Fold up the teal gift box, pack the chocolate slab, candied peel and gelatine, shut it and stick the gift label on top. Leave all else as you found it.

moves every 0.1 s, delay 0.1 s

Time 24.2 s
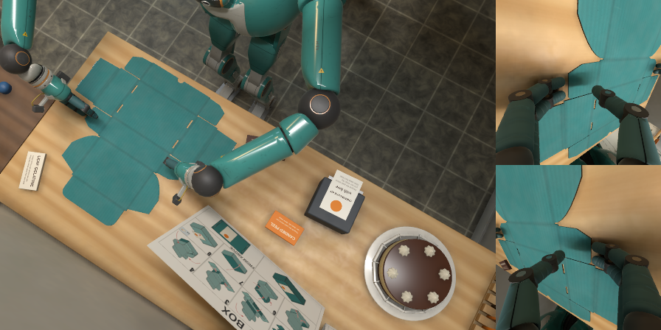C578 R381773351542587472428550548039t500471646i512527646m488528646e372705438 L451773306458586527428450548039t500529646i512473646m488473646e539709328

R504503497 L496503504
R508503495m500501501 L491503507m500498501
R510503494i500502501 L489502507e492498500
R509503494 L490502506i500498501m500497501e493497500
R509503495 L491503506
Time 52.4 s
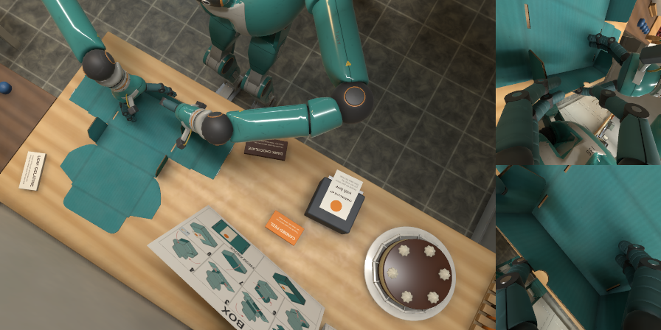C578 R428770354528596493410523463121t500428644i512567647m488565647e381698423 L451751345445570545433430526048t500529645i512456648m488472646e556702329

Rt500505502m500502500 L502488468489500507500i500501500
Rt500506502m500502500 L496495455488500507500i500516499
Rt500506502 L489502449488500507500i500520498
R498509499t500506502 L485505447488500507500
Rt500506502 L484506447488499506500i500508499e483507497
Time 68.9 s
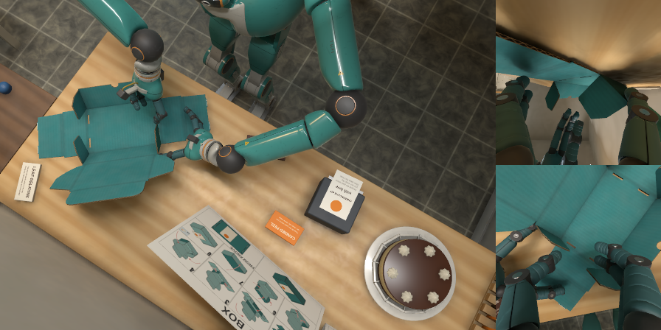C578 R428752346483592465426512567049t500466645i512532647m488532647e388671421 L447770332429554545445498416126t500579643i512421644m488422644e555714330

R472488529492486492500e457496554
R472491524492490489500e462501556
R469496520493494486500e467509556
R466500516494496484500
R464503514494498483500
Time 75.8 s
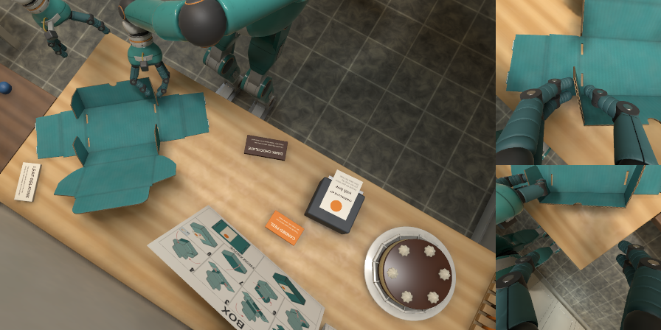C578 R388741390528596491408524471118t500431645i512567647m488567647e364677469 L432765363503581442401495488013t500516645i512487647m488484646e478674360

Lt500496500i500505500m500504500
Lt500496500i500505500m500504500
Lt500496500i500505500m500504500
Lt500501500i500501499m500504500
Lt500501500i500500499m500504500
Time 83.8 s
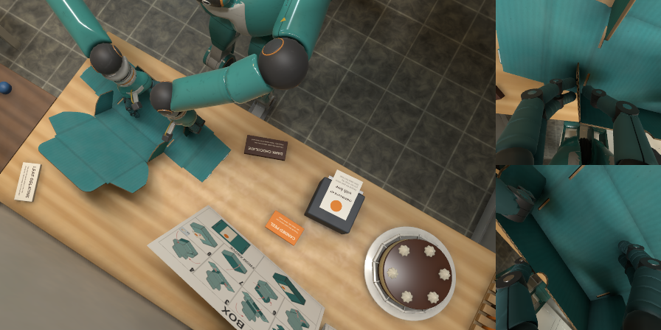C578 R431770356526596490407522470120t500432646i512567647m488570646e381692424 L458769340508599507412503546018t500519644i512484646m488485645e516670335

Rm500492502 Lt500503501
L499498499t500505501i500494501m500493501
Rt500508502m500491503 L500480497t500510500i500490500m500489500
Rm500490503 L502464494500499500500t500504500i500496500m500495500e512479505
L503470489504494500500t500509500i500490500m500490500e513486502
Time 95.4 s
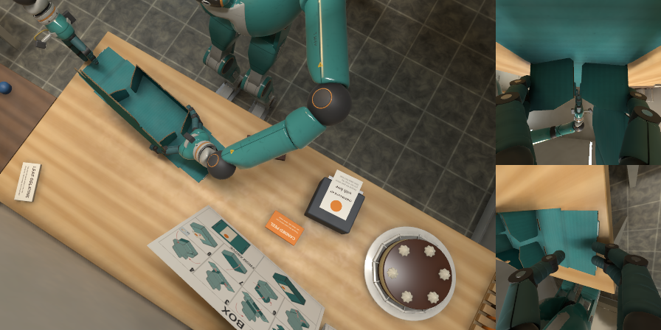C578 R381768392538587467436550558039t500471646i512528647m488527646e362687479 L447769336438553557431497428126t500577644i512425646m488427646e542700327

R499509500
R499517501500501500500
R499514501
hold
hold
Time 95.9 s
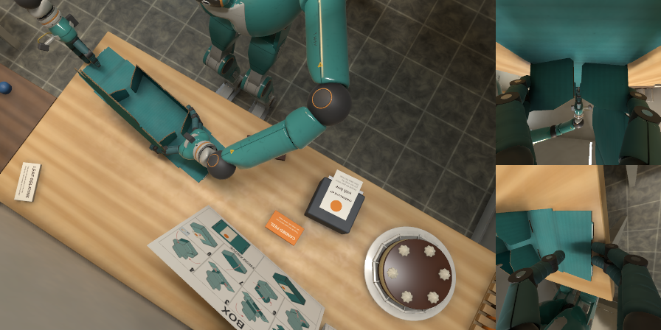C578 R381773393537587466436550558039t500471646i512527646m488527646e362689479 L447769336438553557431497428126t500577644i512425646m488427646e542700327

Ri500501500
hold
Ri500502500
R501501499
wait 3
R500502500
R500503500i500502501
Rm500501500
hold
hold
R503503496m500502501
R507503494i500503501
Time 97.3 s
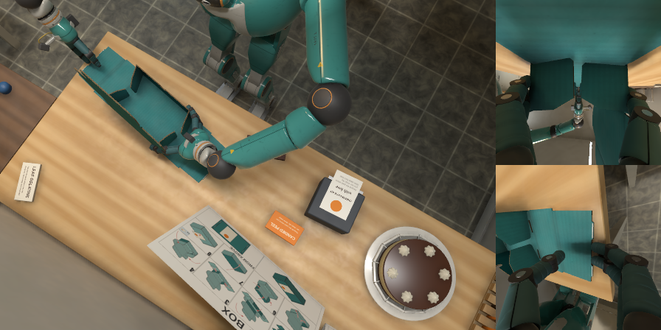C578 R381773392537587466436550558039t500471646i512527646m488527646e362689478 L447769336438553557431497428126t500577644i512425646m488427646e542700327

R508504492
R509504492i500503502m500502501
R508505493
R507505494m500499501
R507500495i500498501m500497501
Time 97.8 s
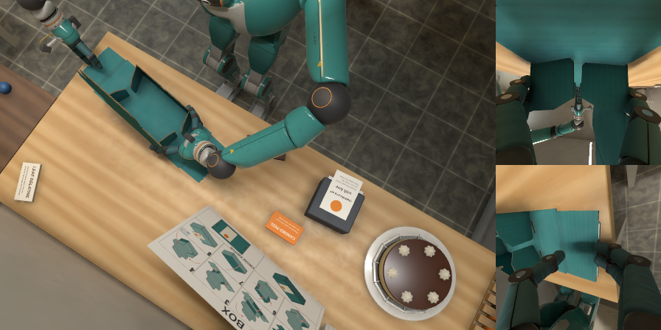C578 R383772391536588467436548559044t500471646i512532647m488532647e362689477 L447769336438553557431497428126t500577644i512426646m488427646e542700327

R507493494m500496500
R508487493i500495500m500494500
R509481492i500492500m500491499
R511479491i500489499m500487498
R513482489499500499500i500486498m500485498e502491494
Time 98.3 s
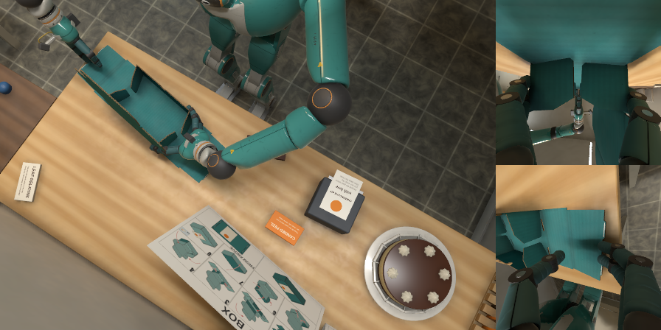C578 R385765389536587467436549559049t500471646i512537648m488537648e362686477 L447769336438554557431497428126t500577644i512425646m488427646e543700327

R515486487i500484498m500483497e502492490
R517489485500499500500i500483497m500482497
R519493484502499502500i500483497m500482497
R517497485503500503500i500486497m500484497
R499504501500500498500i500493499
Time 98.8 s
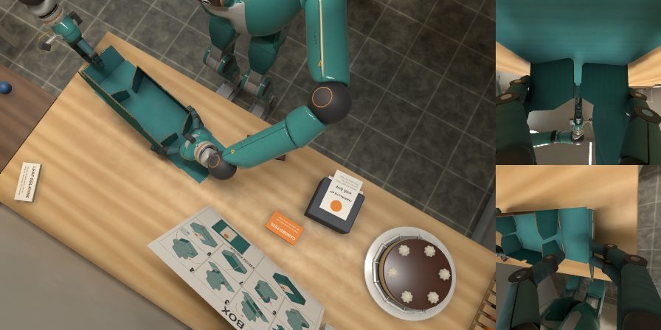C578 R392758383531590471433543561030t500471646i512518644m488518644e364680470 L447769335438553557431497428126t500577644i512425646m488427646e543700327

R480507518494500493500t500497500i500502501m500501500
R475512524490501491500t500492500i500513503m500512502
R481517520488502491500i500516502m500517502
R491524514488503491500i500514501m500516502
R498528509488503492500i500509500
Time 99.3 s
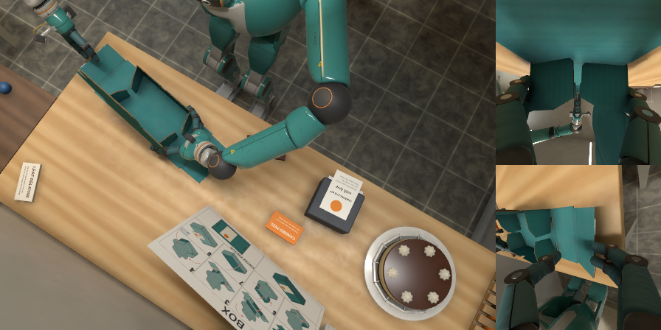C578 R384765393542579456441561554050t500464646i512531646m488531646e363688486 L447769336438553557431497428126t500577644i512425646m488427646e543700327

R499519504493502495500
R499507501
R500501499
hold
hold
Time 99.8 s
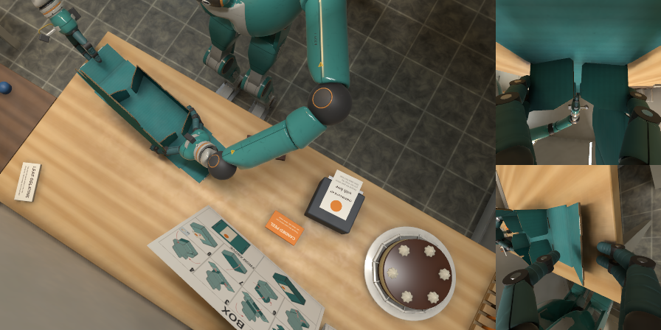C578 R384770394544575450445566550055t500463646i512536646m488535646e363691488 L447769336438553557431497428126t500577644i512425646m488427646e543700327

hold
hold
R499501500
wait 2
R511504485501498498500
R522507471502496497500e496508466
R526505467503497498500
R524501473502498498500t500497500i500504501m500505501
R517486482498500498500i500506501m500506501
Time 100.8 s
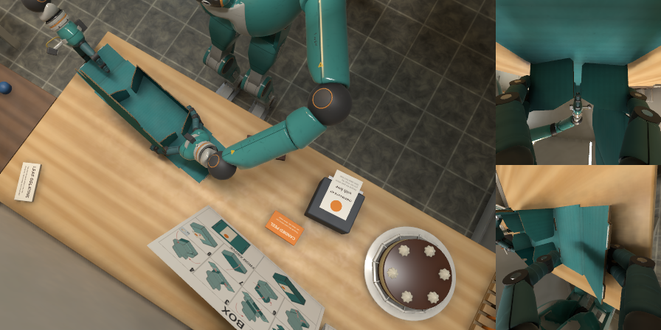C578 R392771383549574454445567550054t500463646i512534646m488534646e362694475 L447769336438553557431497428126t500577644i512425646m488427646e543700327

R511471489495502497500t500497500i500507501m500507501
R512462488494502496500t500496500i500506500m500506500
R516465485495501495500t500495500i500505500m500505500
R514474486496500495500m500503499
R508487491496500495500t500495500i500504500m500503499
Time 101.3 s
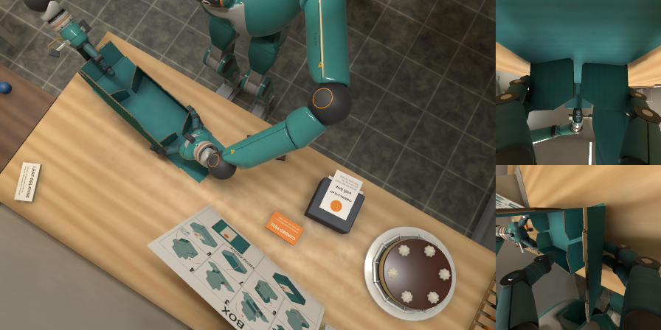C578 R400755376552568448450574546072t500458646i512546647m488546647e362690475 L447769336438553557431497428126t500577644i512425646m488427646e543700327

R491507503497502493500
R476524510498503491500t500494500i500505500m500504500
R480533502498505488500
R493532489499506487500i500501500
R499521489500504491500i500498500m500500501
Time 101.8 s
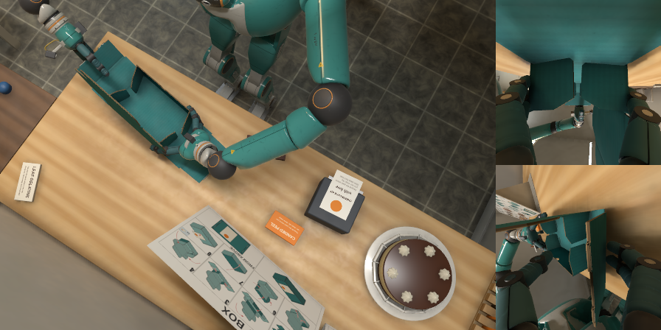C578 R395763376559556442465583544084t500451646i512551647m488551646e362703477 L447769336438554557431497428126t500577644i512425646m488427646e543700327

Rm500498500
hold
Rm500498500
hold
Re501503501
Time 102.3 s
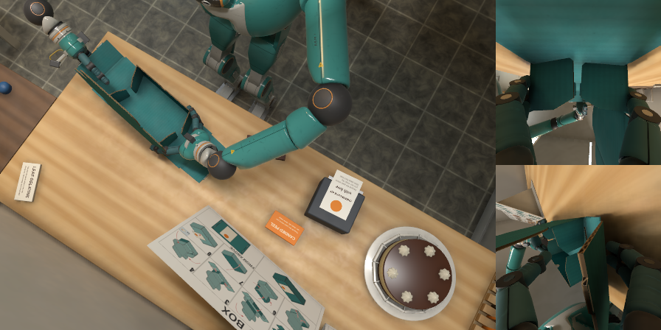C578 R395766374561553440471584545082t500450646i512549647m488550647e362706477 L447769336438553557431497428126t500577644i512425646m488427646e543700327

Re502511504
R500501499e502518507
R500502500e502521507
Re503521507
Re505521506
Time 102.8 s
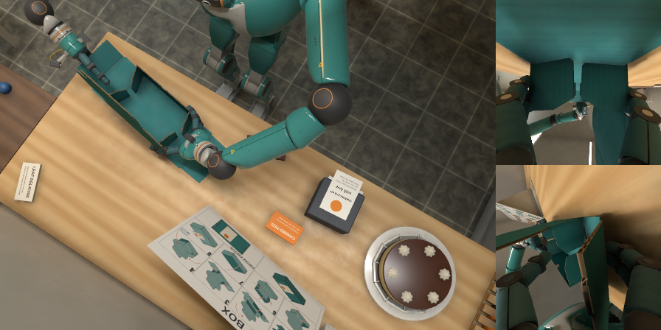C578 R395766374560553441470584545082t500450646i512548647m488549647e363714480 L447769336438553557431497428126t500577644i512425646m488427646e543700327

Re506522505
Re506523504
Re507524504
Re507524503
hold
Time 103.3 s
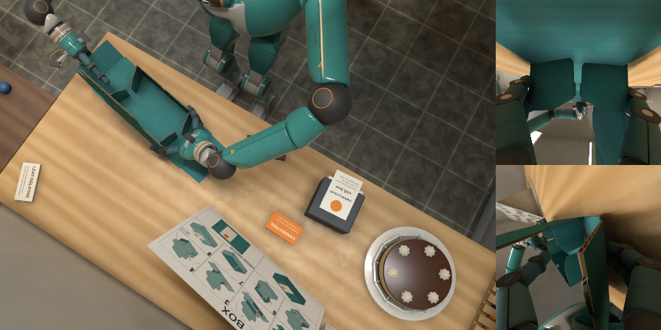C578 R395766374560553440471584545082t500450646i512548647m488549647e367726482 L447769336438553557431497428126t500577644i512425646m488427646e543700327

hold
hold
hold
R499495496504505495500t500496500i500504500m500503500
R498489492508509490500t500495500i500505500m500504500
R497487489509511488500t500493500i500507500m500506500
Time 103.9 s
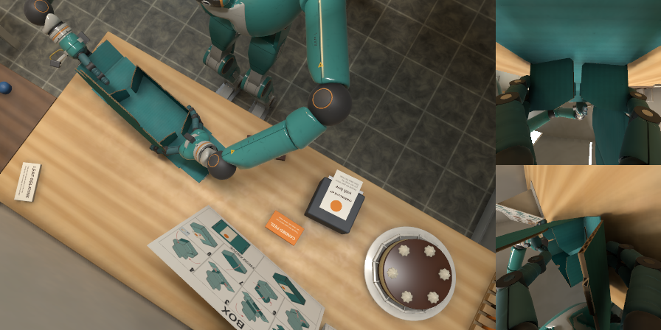C578 R395765373560552440477584550085t500448646i512550647m488551647e366726481 L447769336438553557431497428126t500577644i512425646m488427646e543700327

R497488488509511488500t500497500i500504500m500503500
R499489489506510490500t500494500i500506500m500506500
R501488490503509493500m500505500
R504489491501506496500t500493499
R508490491498503498500
